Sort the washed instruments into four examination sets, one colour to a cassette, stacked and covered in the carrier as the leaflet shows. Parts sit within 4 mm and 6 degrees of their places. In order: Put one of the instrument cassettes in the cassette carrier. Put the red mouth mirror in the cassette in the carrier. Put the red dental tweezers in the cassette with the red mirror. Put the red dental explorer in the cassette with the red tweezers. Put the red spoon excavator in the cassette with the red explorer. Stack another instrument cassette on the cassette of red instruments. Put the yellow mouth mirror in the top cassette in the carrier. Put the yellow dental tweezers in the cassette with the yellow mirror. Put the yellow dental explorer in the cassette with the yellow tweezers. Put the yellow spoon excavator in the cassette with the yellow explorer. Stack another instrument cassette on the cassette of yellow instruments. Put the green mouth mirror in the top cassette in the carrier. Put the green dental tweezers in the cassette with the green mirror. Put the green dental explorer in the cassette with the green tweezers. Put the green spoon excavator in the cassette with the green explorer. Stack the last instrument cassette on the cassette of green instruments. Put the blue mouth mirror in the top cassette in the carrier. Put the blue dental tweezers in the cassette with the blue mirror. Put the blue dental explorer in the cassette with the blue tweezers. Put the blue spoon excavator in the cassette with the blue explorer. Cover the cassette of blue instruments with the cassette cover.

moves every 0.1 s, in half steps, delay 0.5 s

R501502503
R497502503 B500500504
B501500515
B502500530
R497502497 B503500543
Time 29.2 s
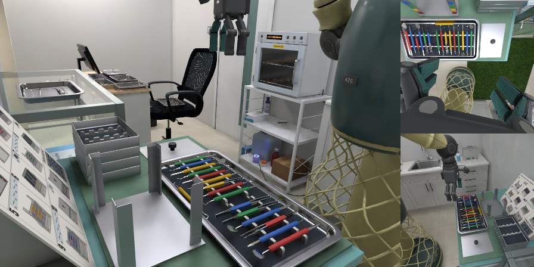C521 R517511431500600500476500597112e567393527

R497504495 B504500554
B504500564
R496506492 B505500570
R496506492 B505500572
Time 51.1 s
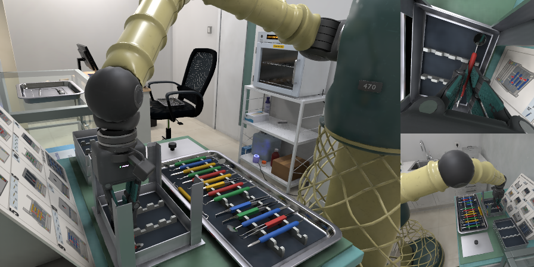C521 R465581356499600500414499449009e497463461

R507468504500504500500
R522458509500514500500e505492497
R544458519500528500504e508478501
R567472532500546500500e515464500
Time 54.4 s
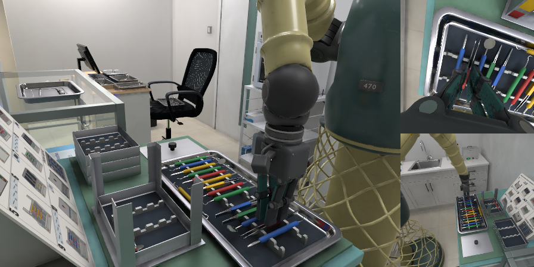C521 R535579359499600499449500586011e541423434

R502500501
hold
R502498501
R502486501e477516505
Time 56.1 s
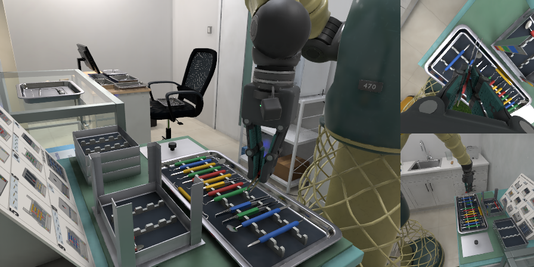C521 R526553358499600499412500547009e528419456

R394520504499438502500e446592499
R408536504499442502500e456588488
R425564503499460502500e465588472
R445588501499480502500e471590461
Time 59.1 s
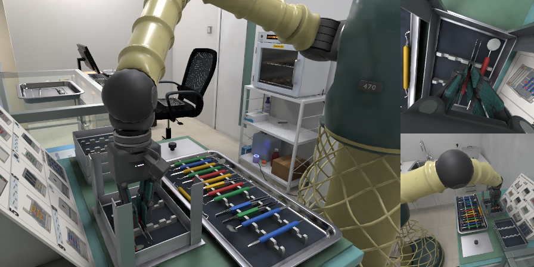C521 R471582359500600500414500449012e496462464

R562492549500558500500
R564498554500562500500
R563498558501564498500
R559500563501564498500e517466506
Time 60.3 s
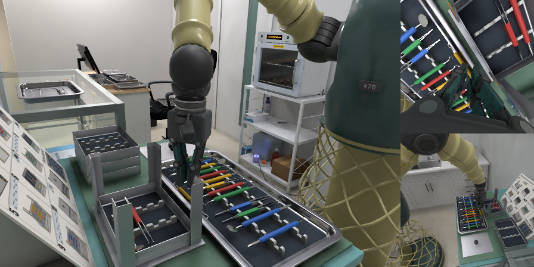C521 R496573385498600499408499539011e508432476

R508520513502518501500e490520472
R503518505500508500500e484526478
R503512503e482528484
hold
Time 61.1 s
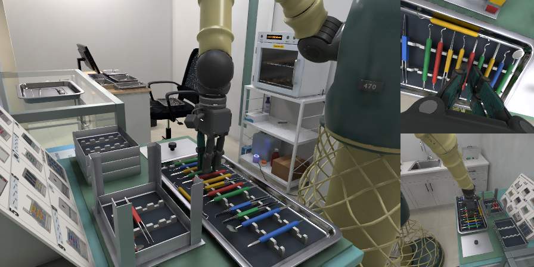C521 R507577405499600499449500586011e520417473

hold
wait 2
R504514501
R504526499
R504526499
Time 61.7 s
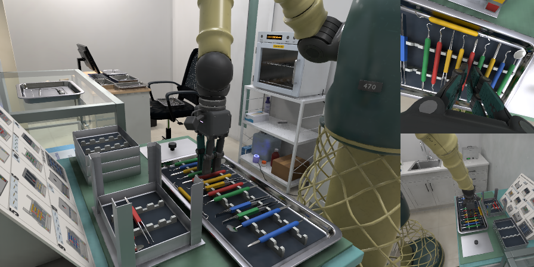C521 R507577405499600499449500586011e520418473

R502518501
hold
R501502503500500500495
hold
R502502501
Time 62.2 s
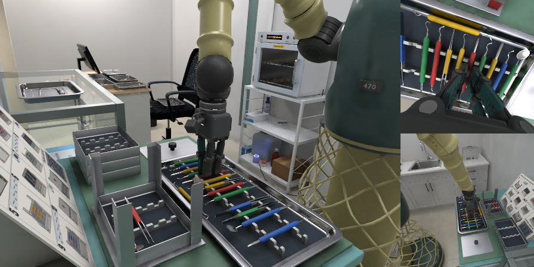C521 R508580405499600499449500586011e520419471

hold
R504500501
R502486501500500500504
R502468501500502500500
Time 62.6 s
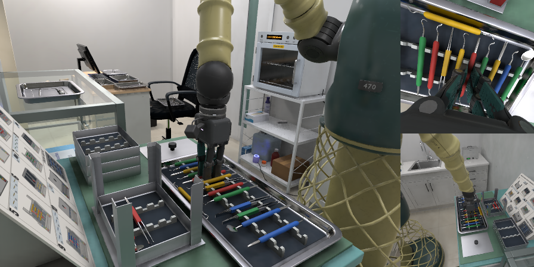C521 R507582405499600499449500586009e519420469

R502446501500514500500e498492525
R502430501500530500500e510478526
R497414495500546500500e522470524
R494408487502558501500e529468514
R485416476502562501500e527476496
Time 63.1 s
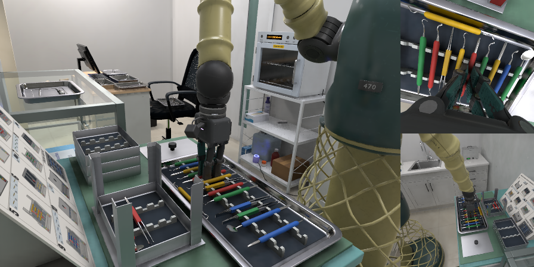C521 R507581405499600499449500586009e520420470

R474428464500564500500e523488476
R463446452500564500500e514504456
R456460442500562500500
R447476428500562500500
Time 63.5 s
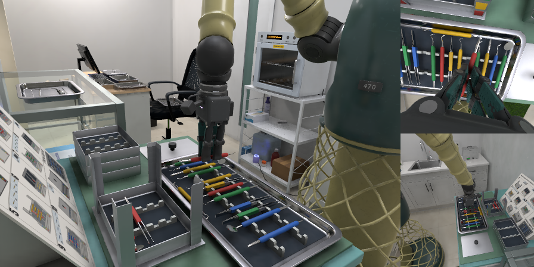C521 R507566404499600499468501595009e526411477

R440488418500564500500
R436498412499564502500e487558397
R434504411499562502500e483568398
R438514419499560502500e483576398
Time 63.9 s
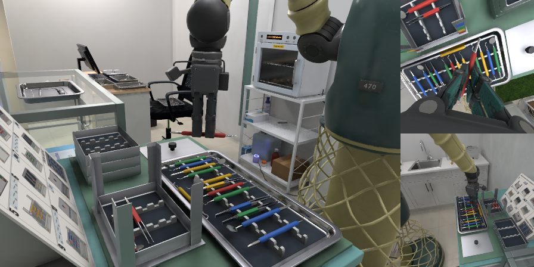C521 R501550396499600500516500599009e534403476

R447532430499556502500e481584402
R467572454499534502500e470590417
R484606478e460594435
R495612496e460590447
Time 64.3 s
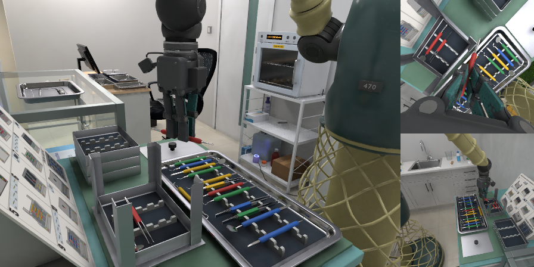C521 R489546379500600501560499580009e537408460

R499596502e465580459
R503566503e472564470
R505538504e478548476
R503518503499500502500e483538482
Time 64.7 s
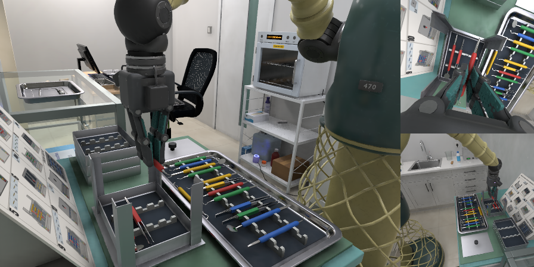C521 R477553363501600502586499552009e535421443

R501510503e486534485
R501506503
hold
hold
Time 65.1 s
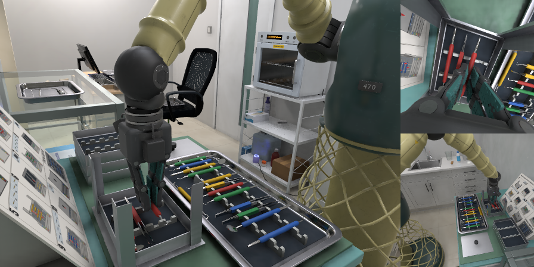C521 R476574362500600501586499551009e530432436

hold
hold
hold
hold
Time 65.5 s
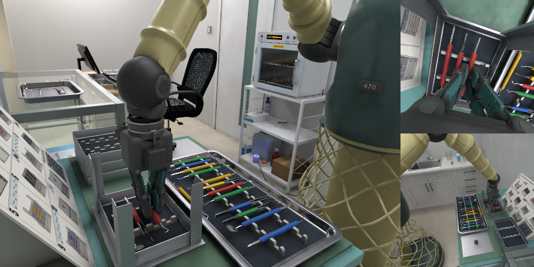C521 R476577362499600501586500551009e530434435

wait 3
R501512503498500499500
R503524503496500499500
R503524503
R501516503
hold
R502502501500500500510
R501502503500500500503
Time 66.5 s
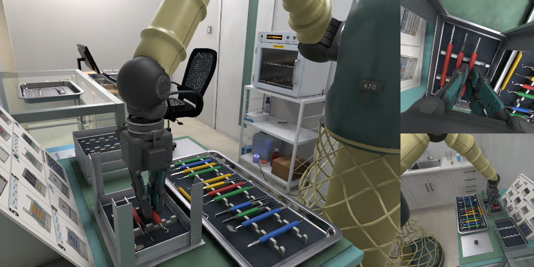C521 R476577363499600501586500551009e529434435

R501498503
R502484501
R506468502500498500500
R516460509500486500500
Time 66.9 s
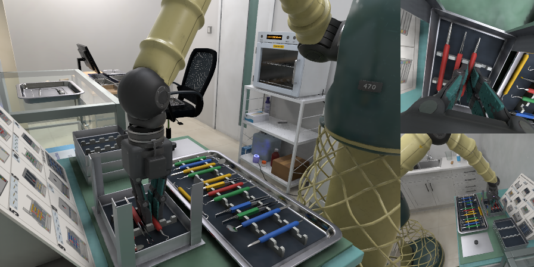C521 R476581363500600500586500551009e528436435

R529460520500472500504
R545474531500454500500
R555490537500442500500e482494530
R561498539500436500500e478498531
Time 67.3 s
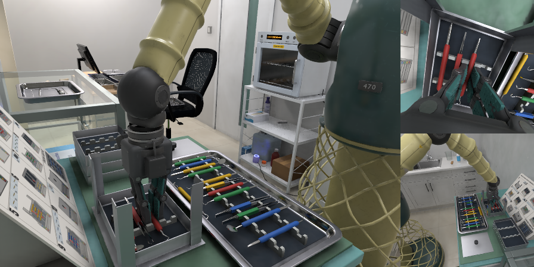C521 R476580363500600500586500551012e528436435

R561500539500436500500e478500529
R561500539500436500500e479502527
R563500539500436500495e477504526
R560498541500436500500e477504526
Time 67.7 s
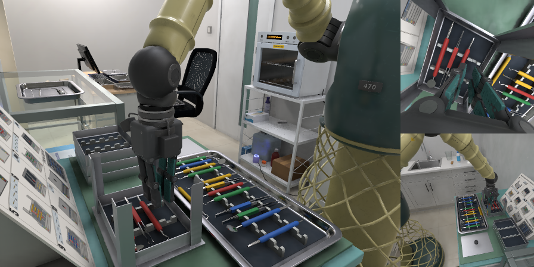C521 R482572367500600500573500568016e530428441

R560500541500438500500e477508524
R560500541502438501500e477510524
R561502539502438501500e476512522
R552506534501444498500e474518515
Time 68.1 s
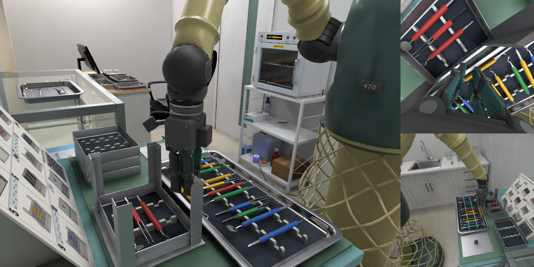C521 R495572375499600499533501594016e529422450

R541512524501452498500e471524505
R523518514500468500500e470532496
R508522507500484500500e472536489
R503516503500492500500
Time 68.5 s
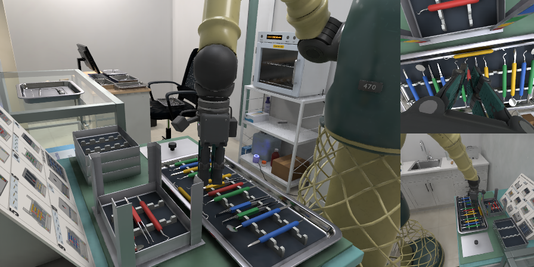C521 R508572384499600499485500599011e528418458

R502510501500498500500
hold
hold
hold
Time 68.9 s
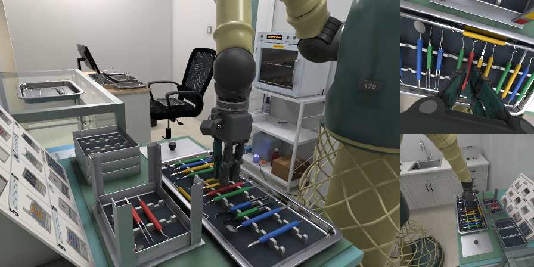C521 R516575389499600499451500587011e526417461

hold
hold
hold
hold
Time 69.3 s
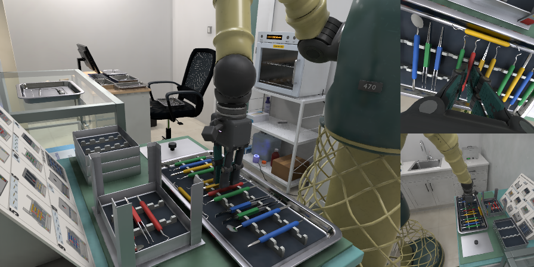C521 R517577389499600500449500586011e525419460

R503514503
R505526504
R503526503
R502518501
hold
R504502501500500500495
hold
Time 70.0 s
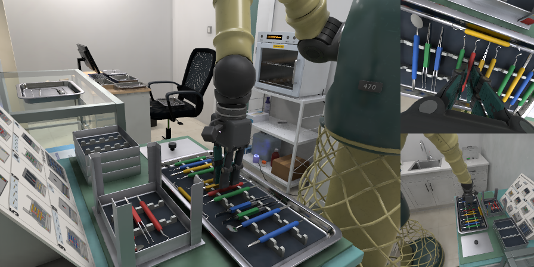C521 R517578389499600499449500586011e525419459

hold
R501502503
R501498503
R501486503
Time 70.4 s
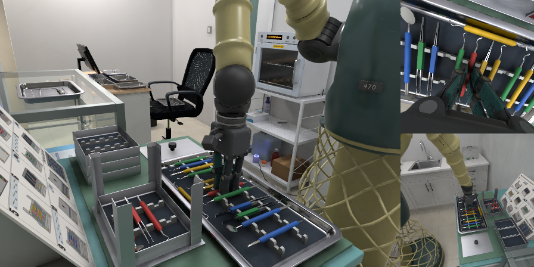C521 R517582389499600500449500586011e525421456

R502468501500502500500
R502446501500516500500
R502428501500534500500e508476526
R500412500500548500500e520466528
R495402496500560500500e530462524
